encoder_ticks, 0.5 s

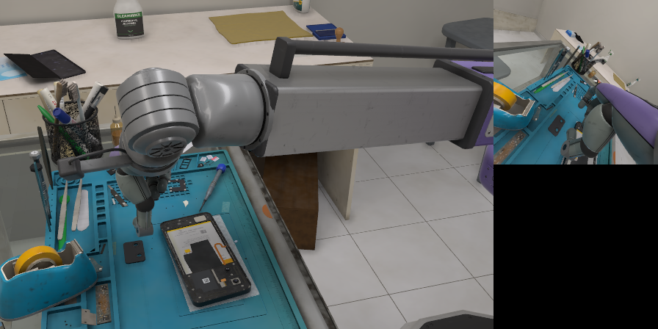R joints -16 102 305 -39 -105 89, 817 100 64, 0 -2 -100, 13 -99 2, 22, tips 16 19 106, 17 77 105, 7 36 87, -9 32 78, -18 32 71. Torso joints 544. Camera 828 688 504, -22 -82 -54, -97 25 1
1866,3214,305,1603,852,3060,22,16,19,106,17,77,105,7,36,87,-9,32,78,-18,32,71,544

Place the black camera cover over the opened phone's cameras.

1869,3178,318,1611,829,3148,23,16,19,106,17,77,105,7,36,87,-9,32,78,-17,32,71,544
